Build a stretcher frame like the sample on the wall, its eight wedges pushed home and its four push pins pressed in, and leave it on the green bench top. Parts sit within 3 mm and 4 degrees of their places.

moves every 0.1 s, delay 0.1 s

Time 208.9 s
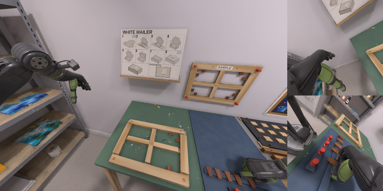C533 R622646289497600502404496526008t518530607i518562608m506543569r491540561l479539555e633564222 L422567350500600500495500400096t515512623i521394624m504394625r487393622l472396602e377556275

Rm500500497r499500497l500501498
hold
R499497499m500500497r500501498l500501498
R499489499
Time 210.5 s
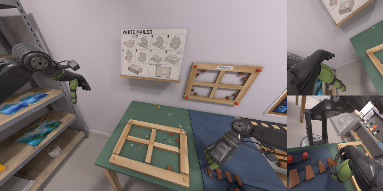C533 R580635300499600499413498452009t518530607i518563608m506545562r490542556l478541551e628560253 L422567350500600500495500400096t515512623i521394624m504394625r487393622l472396602e377555274

R448499512500474500500e467498556
R448499513501474500500e461498554
R448500512501474500500e456501551
R451501511501475500500e454504545
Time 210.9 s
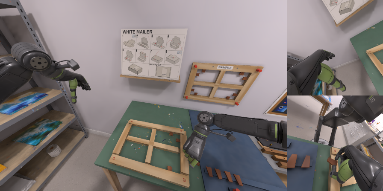C533 R557635306500600498439499421009t518530607i518563608m506545562r490542556l478541551e614558278 L422567350500600500495500400096t515512623i521394624m504394625r487393622l472396602e377555274

R456505510500477500500e453506538 Le501502502
R472512506500485500500e467509523
R488518502500493500500e481511512
R498518500
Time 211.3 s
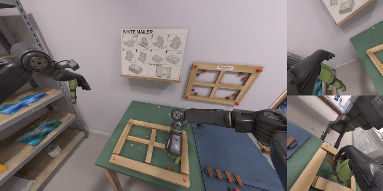C533 R539638310502600498467499406009t518530607i518563608m506545562r490542556l478541551e597561294 L422567349500600500495500400096t515512623i521394624m504394625r487393622l472396602e378556274

R501517499501500501500
R501509499
R501502499
hold
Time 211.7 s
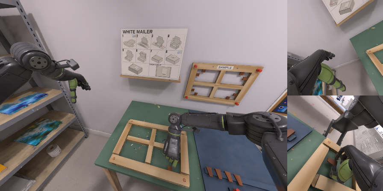C533 R538645310501600499469499405009t518530607i518563608m506545562r490542556l478541551e594565295 L422567349500600500495500400096t515512623i521394624m504394625r487393622l472396602e377556275

hold
hold
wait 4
R502499499
hold
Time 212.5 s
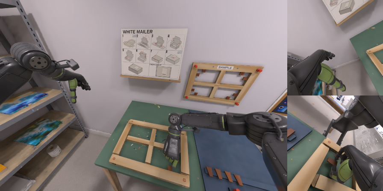C533 R538645310501600499469500405009t518530607i518563608m506545562r490542556l478541551e595565295 L422567349500600500495500400096t515512623i521394624m504394625r487393622l472396602e377556274

hold
hold
R501501499499500500500
R502503498
R503504498499501501500
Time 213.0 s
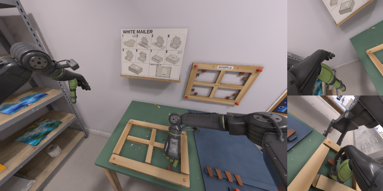C533 R539645310501600499469499405009t518530607i518563608m506545562r490542556l478541551e595565295 L422567350500600500495500400096t515512623i521394624m504394625r487393622l472396602e377556274

R503504499499501501500
R504504499499500501500
R504504498
R504502498
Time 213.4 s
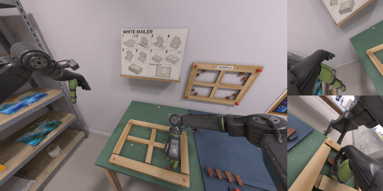C533 R540647310500600497468497405009t518530607i518563608m506545562r490542556l478541551e595567295 L422567349500600500495500400096t515512623i521394624m504394625r487393622l472396602e377556274

R504501498
R503500498
R503500498
hold
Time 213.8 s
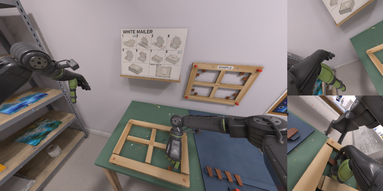C533 R541648310500600497468497405009t518530607i518563608m506545562r490542556l478541551e596568294 L422567349500600500495500400096t515512623i521394624m504394625r487393622l472396602e377556274

R502500498
R502500498
R503500498
R503499499
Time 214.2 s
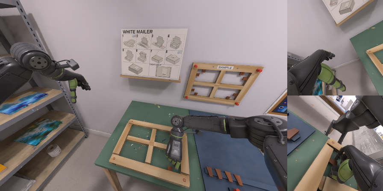C533 R542648309500600497468497405009t518530607i518563608m506545562r490542556l478541551e596568294 L422567350500600500495500400096t515512623i521394624m504394625r487393622l472396602e377556274

R503499499t500507497i501491495
hold
hold
R501499499
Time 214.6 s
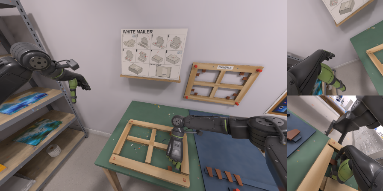C533 R543648309500600497468497405009t518530607i518562608m506545562r490542556l478541551e597568293 L422567350500600500495500400096t515512623i521394624m504394625r487393622l472396602e377556274

hold
hold
R502499499499498500500
R502499498499496500500
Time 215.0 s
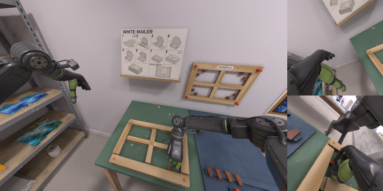C533 R543648309500600497468497405009t518530607i518562608m506545562r490542556l478541551e597568293 L422567350500600500495500400096t515512623i521394624m504394625r487393622l472396602e377556274

R502500498
R503500498
R504499498
R504499498
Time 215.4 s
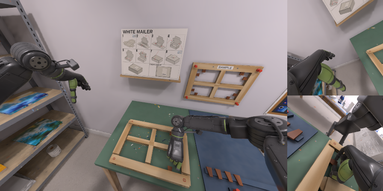C533 R544648309500600496472496404009t518530607i518562608m506545562r490542556l478541551e597568293 L422567350500600500495500400096t515512623i521394624m504394625r487393622l472396602e377556274

R505499498
R505499498e502497499
Re499497501
hold
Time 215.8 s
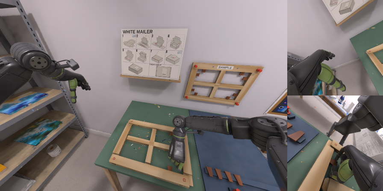C533 R545648308500600496472496404009t518530607i518562608m506545562r490542556l478541551e598567293 L422567350500600500495500400096t515512623i521394624m504394625r487393622l472396602e377556275

hold
hold
hold
R503499498501496500500
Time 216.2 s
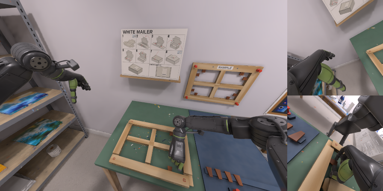C533 R545649308500600496472496404009t518530607i518562608m506545562r490542556l478541551e598567293 L422567350500600500495500400096t515512623i521394624m504394625r487393622l472396602e377556274

R505499497501494501500t500506497i502492495
R504499498500496501500t500505498i502492496
hold
Ri501493497
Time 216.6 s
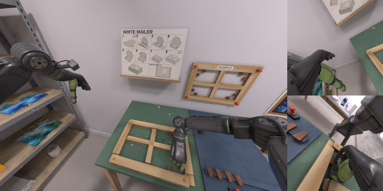C533 R546648308500600497477497403009t518530607i518562608m506545562r490542556l478541551e598567293 L422567350500600500495500400096t515512623i521394624m504394625r487393622l472396602e377556274

Rt499504498
hold
Ri501494496
hold
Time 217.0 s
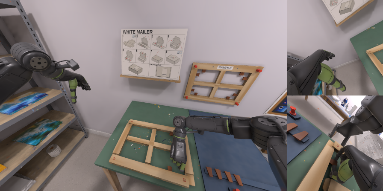C533 R546648308500600497477496403009t518530607i518562608m506545562r490542556l478541551e598567293 L422567350500600500495500400096t515512623i521394624m504394625r487393622l472396602e377556274

Rt500504498
hold
R503500498500499499500
R504501498
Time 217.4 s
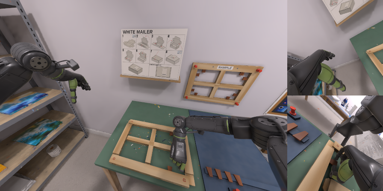C533 R546648308500600497477497403009t518530607i518562608m506545562r490542556l478541551e598567293 L422567350500600500495500400096t515512623i521394624m504394625r487393622l472396602e377556274

R503501498
hold
R502499499
hold
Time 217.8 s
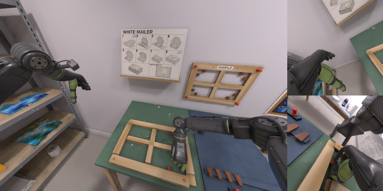C533 R547649307501600497478497402009t517530607i518562608m506545562r490542556l478541551e598567293 L422567350500600500495500400096t515512623i521394624m504394625r487393622l472396602e377556274

hold
hold
R503499499500499501500
R505498498501498501500
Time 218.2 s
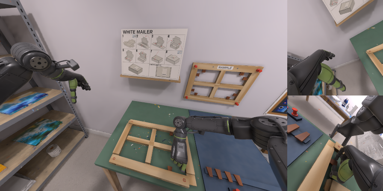C533 R548649307500600497478497402009t517530607i518562608m506545562r490542556l478541551e598567293 L422567350500600500495500400096t515512623i521394624m504394625r487393622l472396602e377556274

R504498498
hold
hold
hold
hold
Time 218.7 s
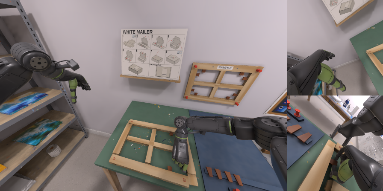C533 R549648307500600497480497402009t518530607i518562608m506545562r490542556l478541551e599567292 L422567350500600500495500400096t515512623i521394624m504394625r487393622l472396602e377556274

R498499500t500507497i501492496m500500501
R496499500499499500500i501491496
R495499500r500501500
R495499499
R496497499
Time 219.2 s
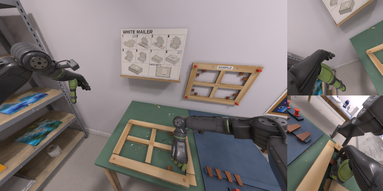C533 R547648308500600496481497402009t518530607i518562608m506545563r490543556l478541551e598567293 L422567350500600500495500400096t515512623i521394624m504394625r487393622l472396602e377556274

R497496499t501508496
R499496499
hold
hold
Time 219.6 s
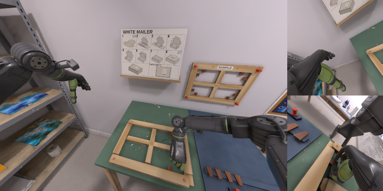C533 R546647307500600496481496402009t518530607i518562608m506545563r490543556l478541551e597567293 L422567349500600500495500400096t515512623i521394624m504394625r487393622l472396602e377556274

hold
hold
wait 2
R500499499500500499500
hold
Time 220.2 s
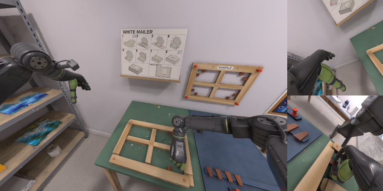C533 R546647307500600496481496402009t518530607i518562608m506545563r490543556l478541551e597567293 L422567350500600500495500400096t515512623i521394624m504394625r487393622l472396602e377556274

R500499500500500499500
R500500500
R499500499501501499500
hold
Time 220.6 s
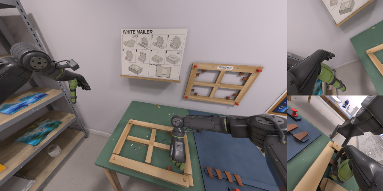C533 R546647308502600496480497402009t518530607i518562608m506545563r490543556l478541551e597567294 L422567350500600500495500400096t515512623i521394624m504394625r487393622l472396602e377556274

R500499499500500499500
R500499499500500499500
hold
R499500499500501499500
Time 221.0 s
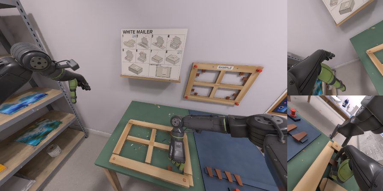C533 R545647308503600497480498402009t518530607i518562608m506545563r490543556l478541551e596567294 L422567350500600500495500400096t515512623i521394624m504394625r487393622l472396602e377556274

hold
R500499499501500499500
R500499499501500499500
Rt499508496
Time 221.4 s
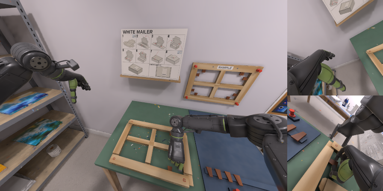C533 R545648308505600497479498402009t518530607i518562608m506545563r490543556l478541551e596566294 L422567349500600500495500400096t515512623i521394624m504394625r487393622l472396602e377556274

R500500500500501499500
hold
R500499499500500499500
R499499499
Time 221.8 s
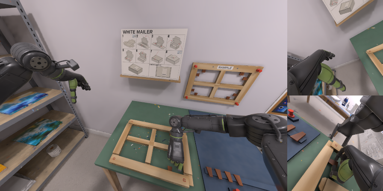C533 R545648308506600497478499402008t517530607i518562608m506545563r490543556l478541551e595566295 L422567350500600500495500400096t515512623i521394624m504394625r487393622l472396602e377556274

R499500499501500499500
R500500499501501499500
R500499499500501499500e497497502
R500499500
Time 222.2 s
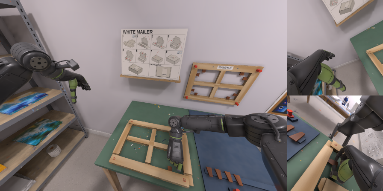C533 R544648308508600498477500403008t517530607i518562608m506545563r490543556l478541551e594566295 L422567349500600500495500400096t515512623i521394624m504394625r487393622l472396602e377556274

R500499500500500499500
hold
hold
R502500498
R503500498
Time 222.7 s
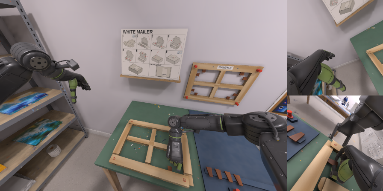C533 R544648308509600497477500403008t517530607i518562608m506545563r490543556l478541551e593566296 L422567349500600500495500400096t515512623i521394624m504394625r487393622l472396602e377556274

hold
R502500499
R502500499
R502500499
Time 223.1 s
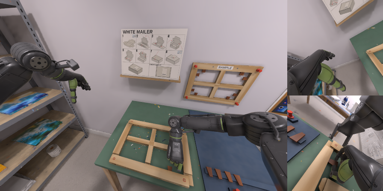C533 R545648308509600497477500403008t517530607i518562608m506545563r490543556l478541551e594566295 L422567350500600500495500400096t515512623i521394624m504394625r487393622l472396602e377556274

R502500499
R502500499
R502500499
R503500498
